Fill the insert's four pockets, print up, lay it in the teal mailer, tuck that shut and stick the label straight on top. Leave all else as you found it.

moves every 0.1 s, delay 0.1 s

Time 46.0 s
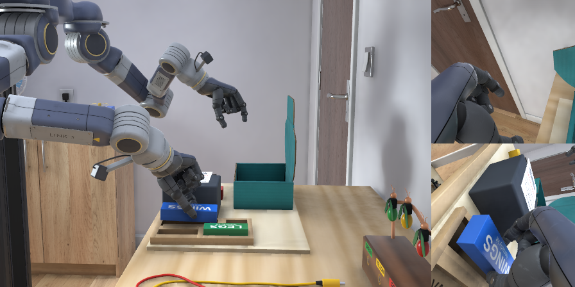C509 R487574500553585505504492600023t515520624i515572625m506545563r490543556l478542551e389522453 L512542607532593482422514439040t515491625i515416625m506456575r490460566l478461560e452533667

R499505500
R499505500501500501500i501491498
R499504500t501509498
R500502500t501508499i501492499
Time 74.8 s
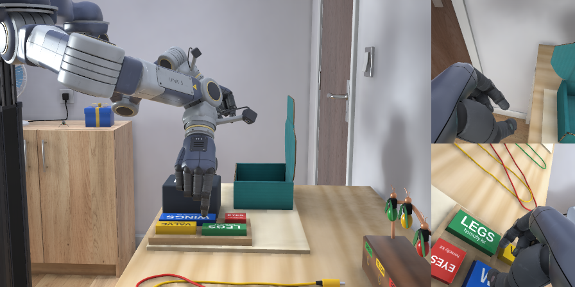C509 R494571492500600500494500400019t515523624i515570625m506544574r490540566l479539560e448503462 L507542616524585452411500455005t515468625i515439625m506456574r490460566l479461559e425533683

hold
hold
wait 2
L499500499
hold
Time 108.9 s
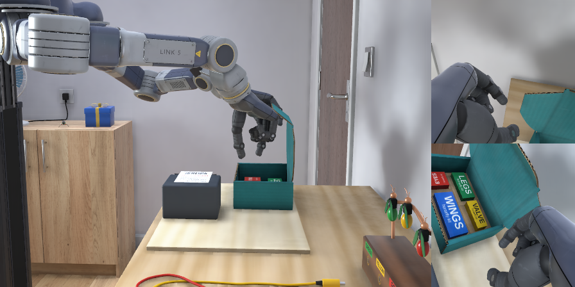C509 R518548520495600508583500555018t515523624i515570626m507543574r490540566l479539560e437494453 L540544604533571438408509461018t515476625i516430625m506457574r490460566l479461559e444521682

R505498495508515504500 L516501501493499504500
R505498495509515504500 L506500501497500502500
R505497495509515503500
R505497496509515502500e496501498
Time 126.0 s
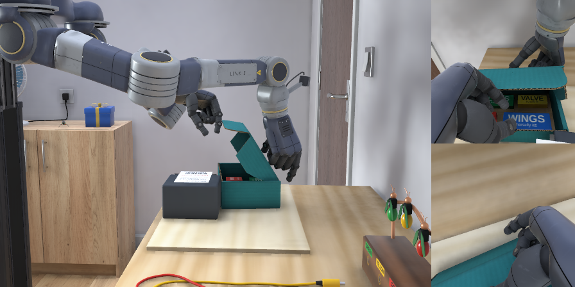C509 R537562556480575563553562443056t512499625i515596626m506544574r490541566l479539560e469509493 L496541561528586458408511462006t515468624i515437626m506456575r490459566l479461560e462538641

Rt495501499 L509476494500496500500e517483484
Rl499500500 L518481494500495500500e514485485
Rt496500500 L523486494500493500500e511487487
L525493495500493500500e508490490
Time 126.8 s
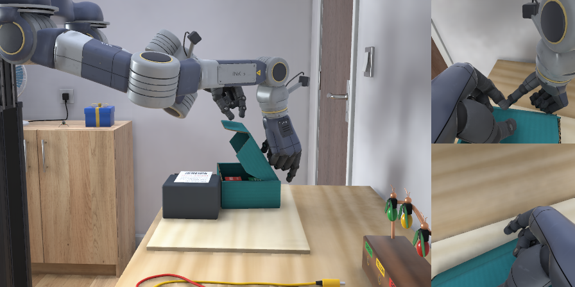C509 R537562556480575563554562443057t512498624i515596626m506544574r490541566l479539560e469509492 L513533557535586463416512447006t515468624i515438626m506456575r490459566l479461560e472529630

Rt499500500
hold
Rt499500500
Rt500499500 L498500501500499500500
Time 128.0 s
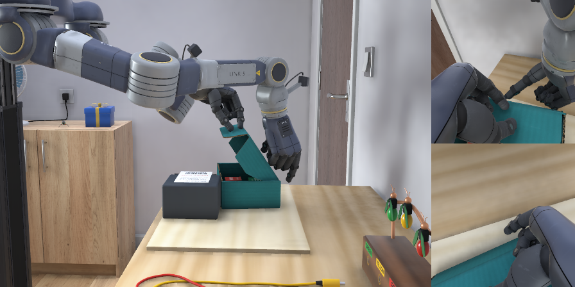C509 R537562556479576562555561443058t514497625i515596626m506544574r490541566l479539560e469509492 L510540557538586466420512441005t515467624i515438626m506456575r490459566l479461560e469533629

R496499503500496499500 L489510499e497504503
R495500504500494499500 L489510500
R494500505499493500500 L489511500
R493500506499492499500 L490512500i500501500
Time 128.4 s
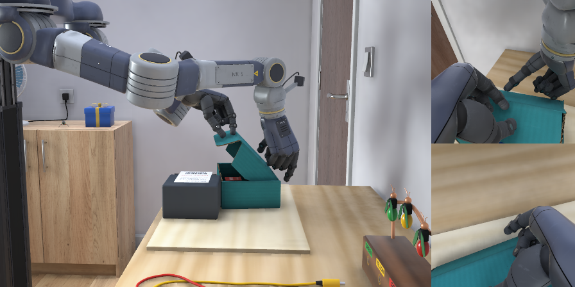C509 R535563558476576560559561447058t515497625i515596626m506544574r490541566l479539560e469509492 L506544557538586466420512441005t515467624i515438626m506456575r490459566l479461560e467534629

R492500507499491499500 L491511500
R491500507499490499500 L492510499
R491499507499491499500 L495507500
R493500505499493499500 L497504500
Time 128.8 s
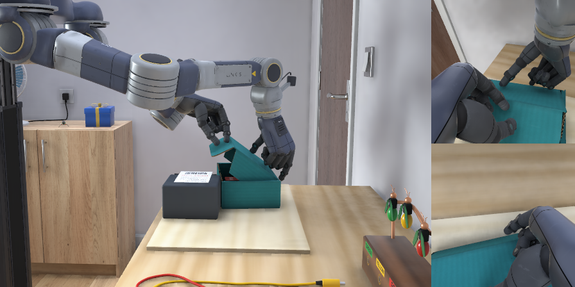C509 R531563561468577555568559456058t515497625i515596626m506544574r490541566l479539560e469510493 L502548557538586466420512441005t515467624i516440625m506456575r490459566l479461560e465538629

R495500503500497500500 Li500499500
R496500501501501502500
hold
Li499498500
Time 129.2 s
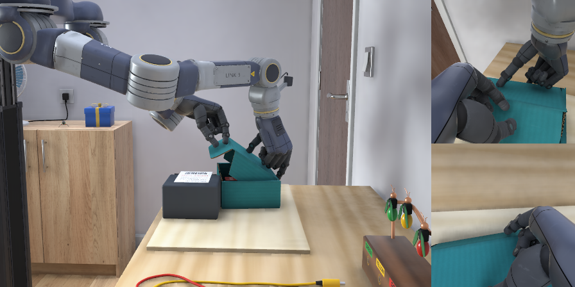C509 R530563561466577555567560457058t516497625i515596626m506544574r490541566l479539560e469510493 L502549557538586466420512441005t515468624i516440625m506456575r490459566l479461560e465538630

hold
hold
L491500503500502498500
L482502507500503496500i499498501
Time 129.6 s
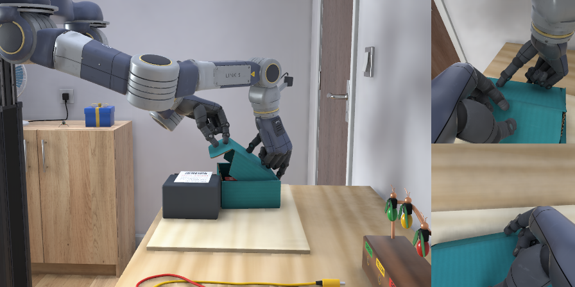C509 R530563561466577555567560457058t516497625i515596626m506544574r490541566l479539560e469510493 L502549557538586466420512441005t515468624i515439625m506456575r490459566l479461560e465538630

R498499501 L479507509500503495500e491508514
L481511507499503495500i500500501e491507515
Rt499500499 L489512501i500501500
L499511496
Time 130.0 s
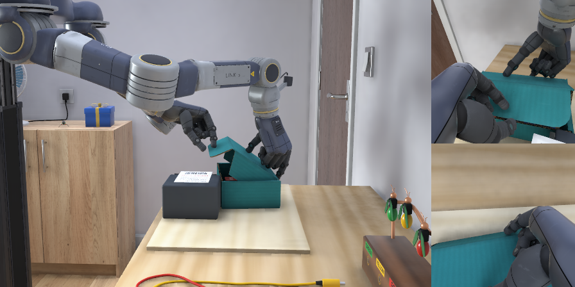C509 R530563561466577555567560457058t515497625i515596626m506544574r490541566l479539560e469510493 L494552560543583463419517445006t515468624i515438626m506456575r490459566l479461560e461541635

L505511496i500501499
Rt499500500 L507512498
L507513500
L508512501i500498500
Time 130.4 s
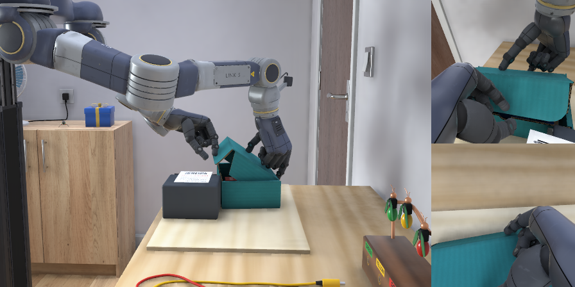C509 R530563561466577555567560457059t515497624i515596626m506544574r490541566l479539560e469510493 L496557559542583464419517445004t515467624i516441625m506456575r490459566l479461560e459543636

Rt500500501 L510511501i499497501
L510510501i499495501
R499500500500500499500 L508507501
R498500500499499498500t500501500 L505505501i499494502
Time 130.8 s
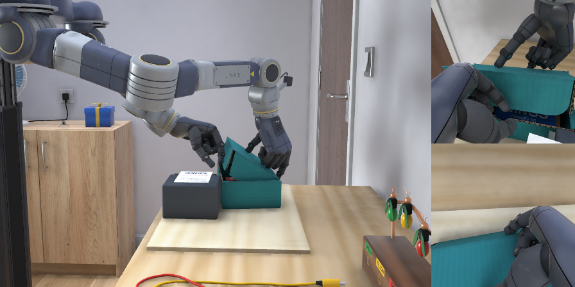C509 R530563561466577555568560457059t515496625i515597626m506544574r490541566l479539560e469510493 L500562559542583464419517445004t515468624i516442624m506456575r490459566l479461560e458544638

R497501501498498497500t500506501i500495501m500500499r500500499l500500499 L502504501i499493502e502498502
R497502501497498495500t500511501i500491501m500500497r500500497l500500497 L500504501i499493502
R496502501496498494500t500512501i500489501l501500497 L499502501i499493501
R496503501496497494500m500500497r500500497e499497496 L498499501
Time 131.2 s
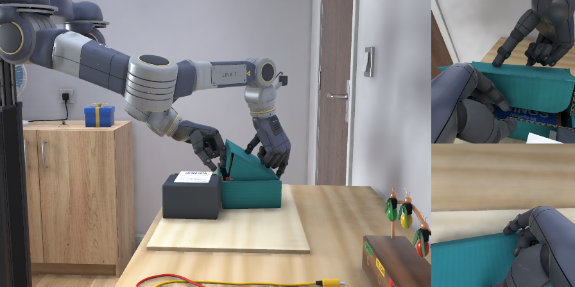C509 R529563561470581551573554457055t517498625i516593626m506544572r490540563l479539557e468510491 L500564559542583464418517445004t515468624i516440625m506456575r490459566l479461560e458544638

R495504502496497494500t498509501i500493501m500500497r500500497l501501497 L497497501i499493501
R495504502496498494500t497506500i499496500m500500497 L497497500
R495505502495498493500t497504500i499498500m500500497r500500497l500500498 L498497500i499493502
R495506501495498493500t497502500i499500500m500500497r500501498l500501499 L499497500
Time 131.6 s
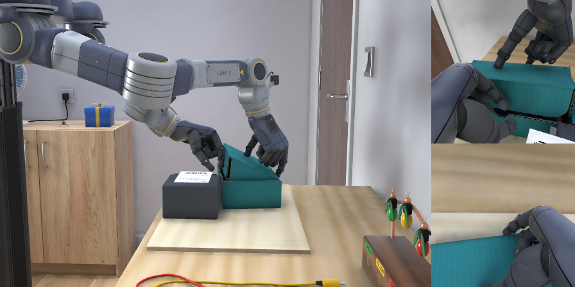C509 R529564561476586546579545457055t518499625i516593626m506544568r490540560l479540554e468509490 L499564559542583464419517445005t515467624i515439625m506456575r490459566l479461560e458544638

R495505501497499495500t497502500m500500499r500501500l500501500
Rt496501500i499501500m500500502r500501502l500500501
R497504501t496500500m500500503l500499502
Ri499501500m500500503r500500502l500499502 Li499493501
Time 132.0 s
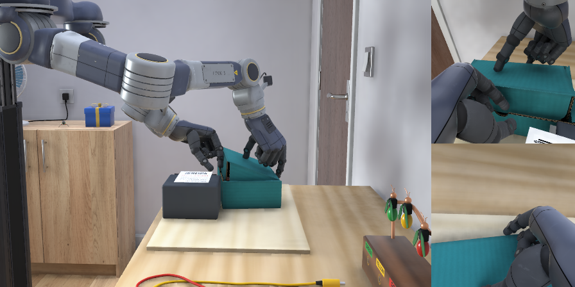C509 R528564561479587544580541457055t519499625i515594626m506544568r490541561l478540555e467509489 L499564559542583464418517445005t515467624i515439626m506456575r490459566l479461560e458544638

Rm500500503r500499502l501500502 L501496501
Rr500499502l501500502 L497490502
R497504502498499499500t496499500m500500502 L493484505500500499500t500502500i499491500
R497504502497498495500t496501500r500500501 L489482509
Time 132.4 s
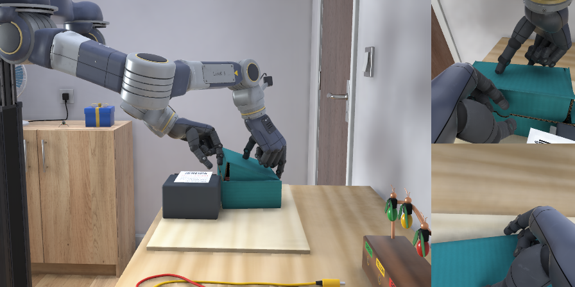C509 R528565561479587544580541457056t519499625i515595626m506544571r490540563l479540557e467510489 L498561559542583464419517445007t515468624i515436626m506456575r490459566l479461560e458544638

R498504502495497491500i500499500 L486482512
R498505501493496488500t497499500i500501499m500500502r500500502l500500502 L485484514i500503500e500497508
R498506501493497487500t497500500 L488488514i500505500
R498507501494498488500t496501500r500500502 L493493508i500505500
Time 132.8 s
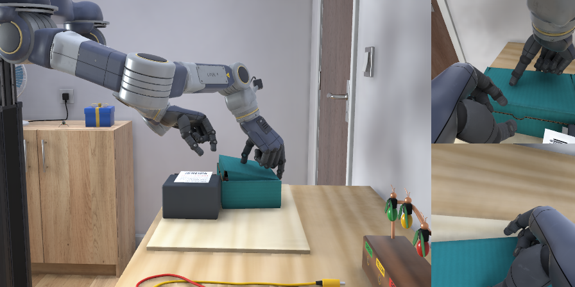C509 R528566561489592536587527458059t518496624i515595626m506544573r490540565l479539559e467510488 L492554565543583464419518445010t515469624i515433626m506456574r490459566l479461560e458543640

R497506501495499489500e500500499
R496506501497499493500t495504500
hold
Rt493506500
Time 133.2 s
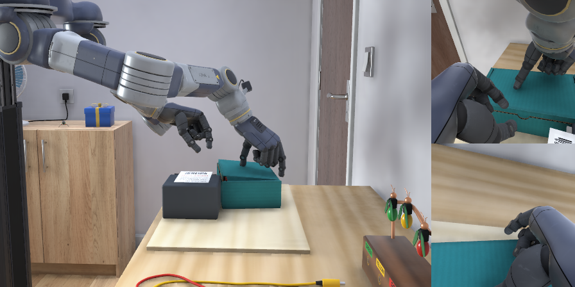C509 R529566561499595533590515459062t518494624i515596625m506544574r490540566l479540559e467509487 L491553566543583464419518445008t515469624i515436626m506456574r490459566l479461560e457543641

Rt493506501
Rt492507501 L500500502500501500500i500502500
R498502500 L504501510499502500500t501495499i501506499m500500499r500500499l500500499
R497494500t494510501i500495500 L508502519498504501500t500498500i500502500m500501500r500501500l501500500
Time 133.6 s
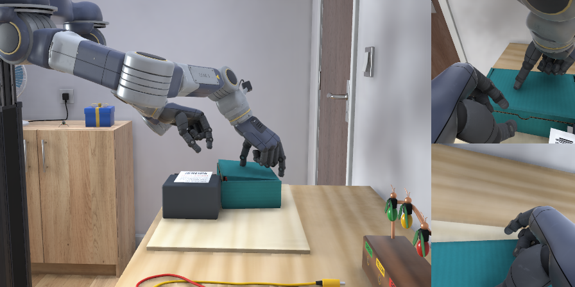C509 R528566562498595533590516459059t515496624i515596625m506544574r490540566l479540559e467509487 L492554568542583463418517446006t515468624i515439626m506456574r490459566l479461559e456543644

R499486500498500497500t499513500i500487500 L510504526498507501500l501500500e484492545
R498482499t503510500i500487500 L511504529497509501500r500500501e479486554
R496485491501499498500t503509500i500487500 L511506530496511502500e472481557
R495489482502497497500t501510500i500488500 L512507530496512502500m500499500e468476555
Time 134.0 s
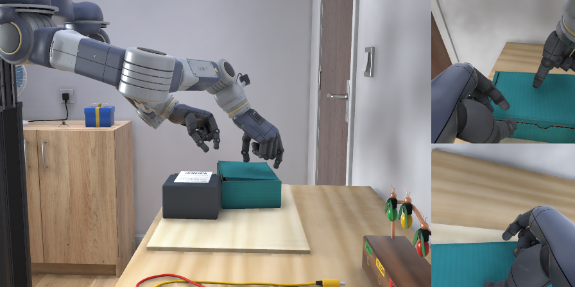C509 R528561561500595531590513459040t514509625i515583625m506544574r490540566l479540559e467507486 L497555578536582455412514455005t515468624i515439626m506457574r490460566l479461559e450540660

R494494476504495497500t500510500i500488500 L514509529495513503500e467470551
R492497473506494496500t500509500i500488500 L515510528495514504500e471465545
R492499471507493495500t500509500i500488500 L516512526495515504500e479461537
R492500472507493495500t500510500i500495500 L517515523495516503500e491457528
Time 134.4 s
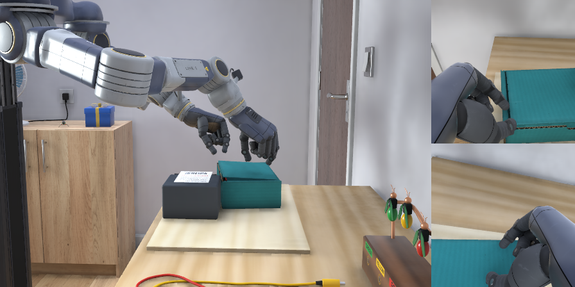C509 R525559549503592539594510468019t515522625i515566625m506544574r490540566l479540559e455509470 L503561591519579442403506476005t515468624i515439626m506456574r490460566l479461559e434523686

R491502472508492495500t500511500i500495500 L518519519495514503500e505458517
R490503473509490495500t501504499i501493499r500500499 L518521513496512503500e518462506
R490505473510490495500t500502500i500498500r500499500 L515518505497509502500e520476498
R490508474511489495500t501505499i501495499r500500499 L510513498499505501500
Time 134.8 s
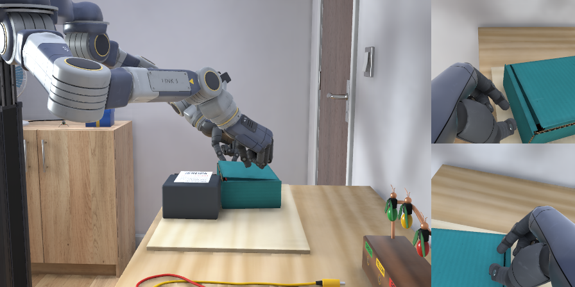C509 R522559539504587550598507481007t515530624i516560625m506544574r490540566l479540559e443512461 L510569597505576435400501493005t515468624i515439626m506456574r490460566l479461559e437510691

R489511476512489496500t501512497i502491497m500500497r500500497l500500498 L504510494
R488514479512490496500t500501500i500502500m500499500r500500501l500499500 L500507492500500500500
R488518485511491496500m500500501r500500501 L500503495
R489520492510491497500l500500501
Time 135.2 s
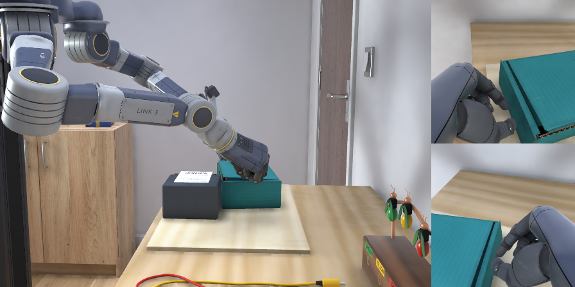C509 R517565529500576565600502497000t516536623i517557624m506543573r490540565l479539559e427516454 L511573594503576435400500496005t515468624i515439626m506456574r490460566l479461559e441510688

R491517499506494498500e487525509
R494512505502497499500e496512505
R497508508501499499500e502506504
R498507509
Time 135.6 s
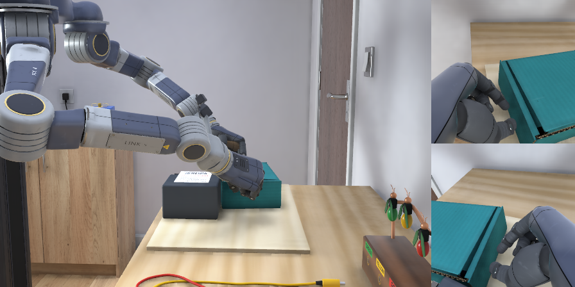C509 R514571529497571571600499504005t515532624i516561625m506544574r490540566l478539559e420527457 L512573594503576435400500495005t515468624i515439626m506456574r490460566l479461559e441511688

hold
hold
R499499500
hold
hold
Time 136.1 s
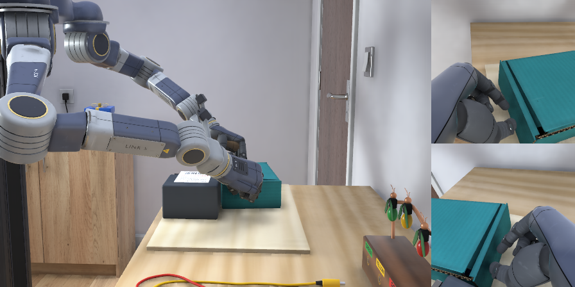C509 R514573531497570571600499504005t515532624i516561625m506544574r490540566l478539559e420528458 L512573594503576435400500495005t515468624i515439626m506456574r490460566l479461559e441511688

Le496508499
Le490518499
Le486524497
Le485526495
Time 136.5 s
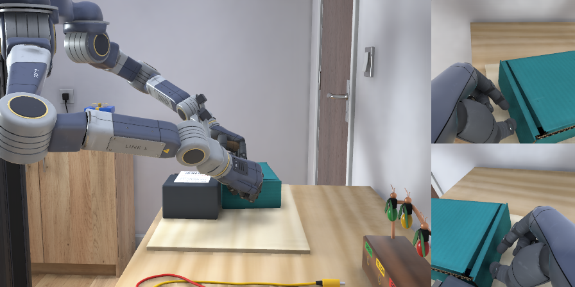C509 R514573531497570571600499504005t515532624i516561625m506544574r490540566l478539559e420528458 L512573594503576435400500495005t515468624i515439626m506456574r490460566l479461559e439515688

Le484527493
Le483529491
L499500500e483530488
Le489521490
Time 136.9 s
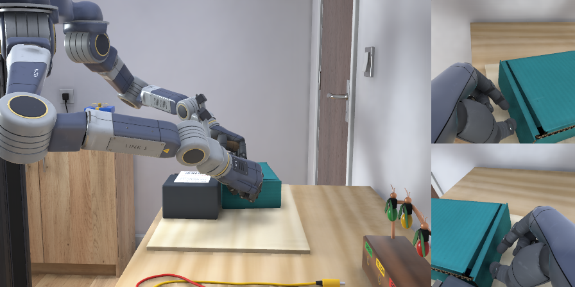C509 R514573531497570571600499504005t515532624i516561625m506544574r490540566l478539559e420528458 L512573594503576435400500495005t515468624i515439626m506456574r490460566l479461559e429530684

hold
hold
R500499503 L499499497
R500499505499499501500 L499499494
